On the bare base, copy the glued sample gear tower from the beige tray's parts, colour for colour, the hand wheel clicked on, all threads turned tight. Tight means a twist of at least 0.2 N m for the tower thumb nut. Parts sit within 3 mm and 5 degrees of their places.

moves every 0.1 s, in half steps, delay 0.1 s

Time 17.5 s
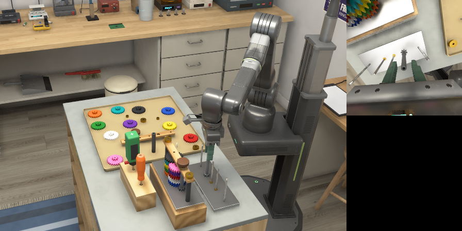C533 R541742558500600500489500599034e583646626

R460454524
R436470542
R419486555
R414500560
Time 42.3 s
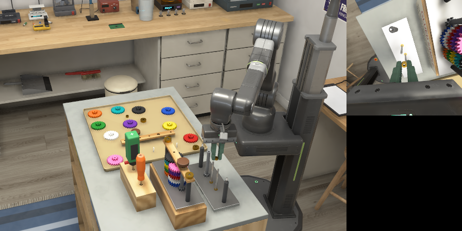C533 R546734542500600501401500489012e584650619

R503506489
hold
R498502500
hold
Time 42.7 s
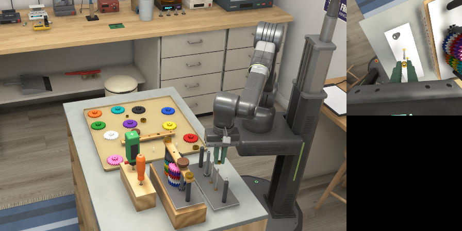C533 R548735539500600500401500488012e585651616

hold
R496516501
R496528501
R496530501
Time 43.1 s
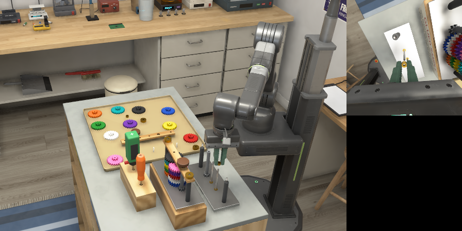C533 R548737539500600500401500488012e585652616

R498526500
R498520500
R498516499
hold
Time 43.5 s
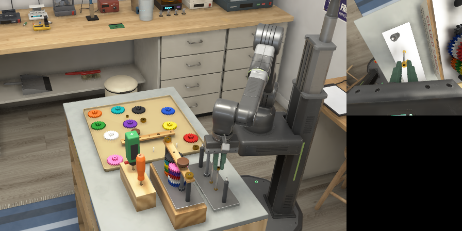C533 R548742539500600500401500488012e584653614

hold
hold
R498516500
R498534500
R496554501
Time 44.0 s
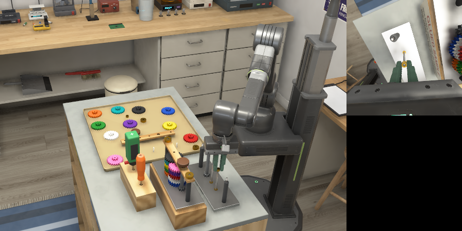C533 R548744539500600500401500488012e584653613

R496566501
R498566500
R498558500
R498542500
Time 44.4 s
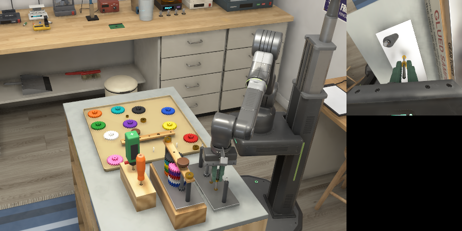C533 R548757539500600500401500488012e583657609

R498528500
R498516500
hold
hold
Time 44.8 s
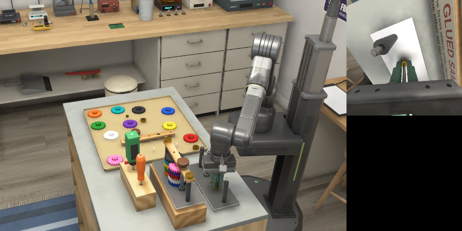C533 R548763539500600500401500488012e582659607

R498500500500502500524
hold
hold
hold
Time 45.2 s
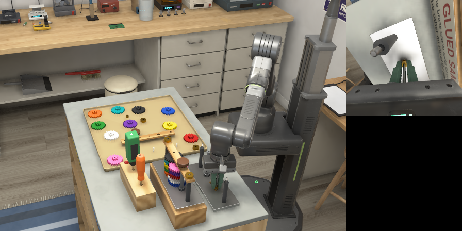C533 R548763539500600500401500489012e582658607

hold
hold
R498498500
R498482500
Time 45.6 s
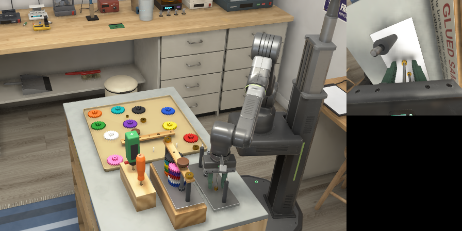C533 R548763539500600500401500489036e582658607

R498460500
R496434499
R496416501
R497414505500498500500
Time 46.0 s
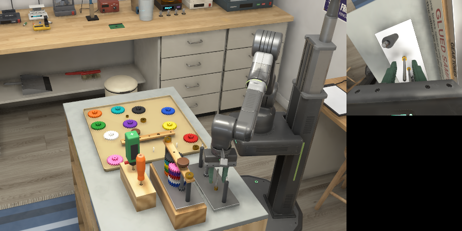C533 R548754539500600500401500489036e583656610

R493422512
R483442539501496498500
R473462568501494498500
R468482588500492500500
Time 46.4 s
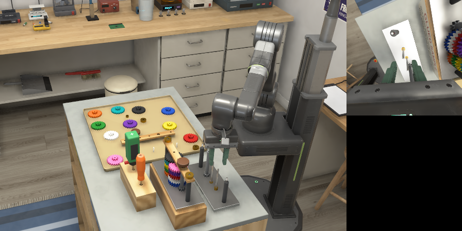C533 R546737543500600500401500487036e584650618

R465496595500492500500
R464506597500492500500
R464512597502492500500
R464514597502494500500
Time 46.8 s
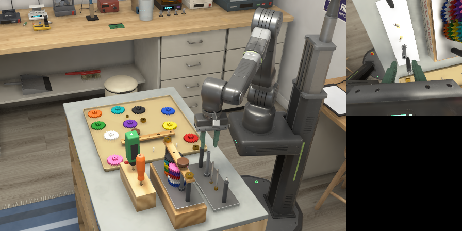C533 R539735564500600499402500481036e584643632

R464516597500494500500
R464520597500492500500
R464522597502492501500
R465522595502492501500
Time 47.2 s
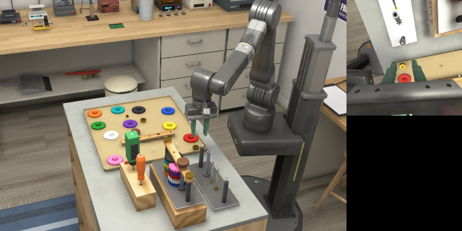C533 R532738585500600499403500476036e583639643

R465522595502492500500
R463522595500494500500
R463524595500494500500
R466526597502492500500
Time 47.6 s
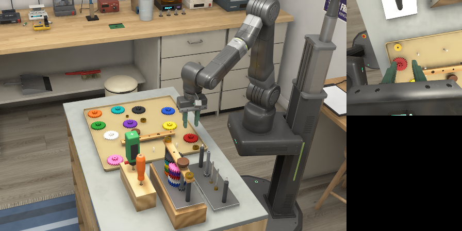C533 R524743607500600500404500471036e582638650

R465526595502492501500
R465526595502492501500
R463526595500492500500
R463528593500494500500
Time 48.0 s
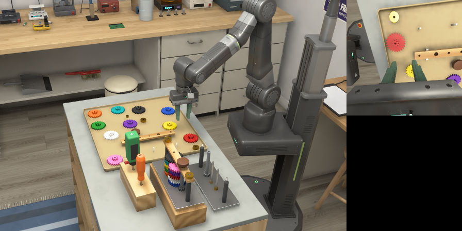C533 R517748628500600500406500465036e579637656

R465528595502494500500
R465526595502492501500
R463526593502492501500
R464526589502492500500
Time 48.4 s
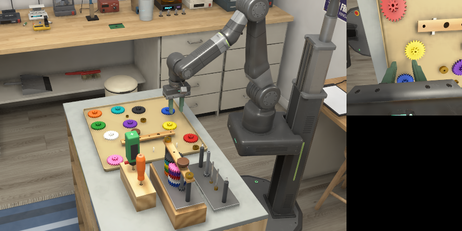C533 R510754649500600500408500460036e573638660

R465524585500494500500
R473518566500496502500
R480512544502496501500
R489506521
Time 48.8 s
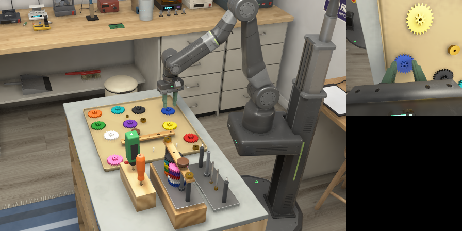C533 R503759668500600499410500455036e565641665

hold
hold
hold
R496516499
